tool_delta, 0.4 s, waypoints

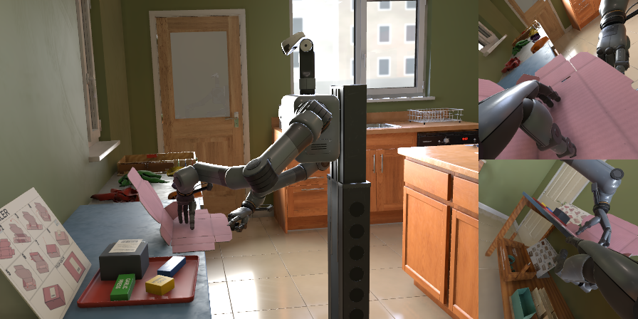R -39 629 1858, -28 90 -34, -56 -44 -71, 0, tips 36 81 87, 33 142 97, 6 41 65, -13 37 59. L -211 531 1750, 2 100 -5, 22 -5 -97, 82, tips 17 3 124, 28 -96 125, 6 -94 123, -17 -97 121. Base. Camera 1351, -1 16 99, 100 4 0

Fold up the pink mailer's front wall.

R489523462508502496500t500500499i500502498m500500500r500500500 L500503514497501499502t500500500i500500500m500496502r500500500 B500500500
